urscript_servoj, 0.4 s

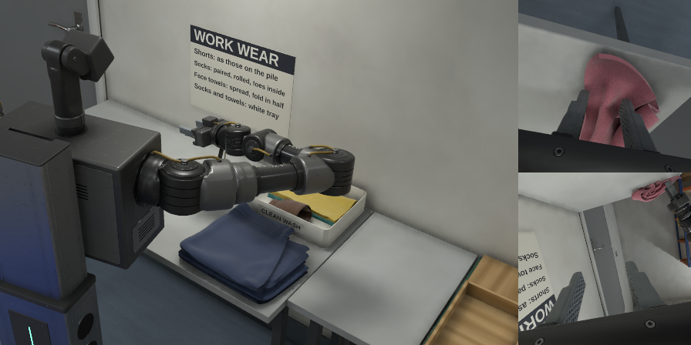R joints 82 49 -94 125 -5 -12 82, 526 -52 987, 41 89 -21, -91 42 0, 51. L joints 107 85 -124 106 -52 -9 95, 451 569 776, 37 -2 -93, 21 98 7, 38. Torso joints 625. Base. Camera -896 -768 1847, 80 28 -54, 36 -93 5
servoj([1.4330, 0.8614, -1.6359, 2.1775, -0.0940, -0.2028, 1.4367]) # right
rq_move(137) # right
servoj([1.8628, 1.4870, -2.1559, 1.8485, -0.9137, -0.1630, 1.6545]) # left
rq_move(167) # left
set_torso([0.625])
set_base([0.000, 0.000, 0.0000])

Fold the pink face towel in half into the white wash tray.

servoj([1.4324, 0.8610, -1.6359, 2.1763, -0.0933, -0.2018, 1.4358]) # right
servoj([1.8612, 1.4850, -2.1558, 1.8492, -0.9129, -0.1637, 1.6571]) # left
rq_move(255) # left
set_base([0.000, 0.000, 0.0001])
